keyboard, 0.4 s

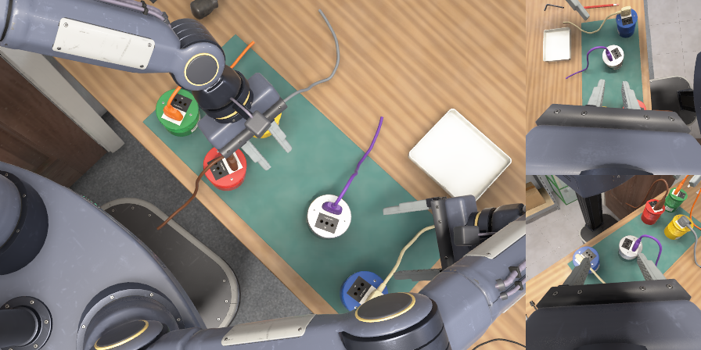R 203 881 75, -74 68 -3, -15 -13 98, 87. L 13 838 204, 46 82 -34, -77 16 -62, 30. Camera 1034, 0 98 20, 100 0 0

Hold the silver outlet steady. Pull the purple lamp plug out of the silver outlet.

R> d2 f46 w28 k5 e10 j12 L> d21 f24 s24 k10 q20 l3
